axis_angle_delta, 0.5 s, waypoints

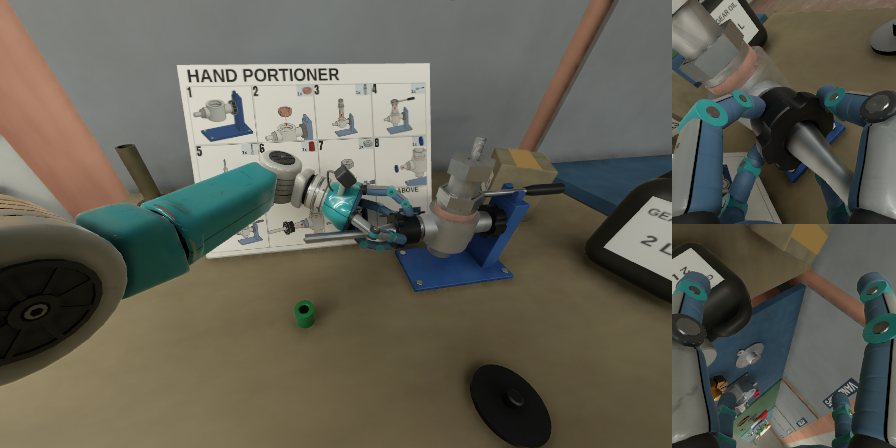R 432 -428 1231, 72 -27 -64, 48 -48 74, 126, tips 0 -73 123, 72 0 123, 0 72 123, -72 0 123. L 462 -87 1009, -22 -93 -29, -97 16 20, 51, tips 0 40 122, 27 0 123, 0 -24 122, -36 0 123. Base. Head 2 37. Camera 163 3 1238, 80 3 -61, 4 -100 0

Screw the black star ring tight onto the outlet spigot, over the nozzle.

right position: 0.0 0.0 0.0; middle: 0.0 0.0 0.0
left position: -0.5 -0.2 0.4; rotation: 0.20 -0.98 0.00 57.2; gripper: 3.6; thumb: 0.0 -1.5 -0.3; index: -1.9 0.1 -0.8; middle: 0.3 1.6 -0.7; ring: 1.9 0.1 -0.5
base: 0.0 0.0 0.0
